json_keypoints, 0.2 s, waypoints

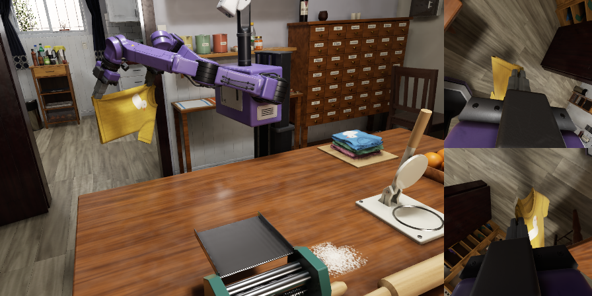R 446 -208 320, 25 -43 -87, -43 75 -50, 4. L 692 -66 319, 45 -32 -83, 32 -81 49, 4. Base. Camera 835 1237 531, -43 -83 -35, -88 48 -5
{"right": {"points": [416.1, -155.7, 423.7, 451.5, -216.5, 325.7, 441.3, -198.6, 313.8]}, "left": {"points": [638.6, -27.8, 418.7, 696.2, -76.2, 324.4, 688.5, -56.7, 312.8]}, "base": [0.0, 0.0, 0.000]}

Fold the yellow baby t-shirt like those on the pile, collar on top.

{"right": {"points": [419.5, -155.8, 423.0, 454.6, -216.0, 324.6, 444.4, -198.4, 313.0]}, "left": {"points": [641.8, -28.3, 416.4, 699.1, -76.0, 321.7, 691.8, -57.5, 310.7]}, "base": [-22.4, 0.0, 0.001]}
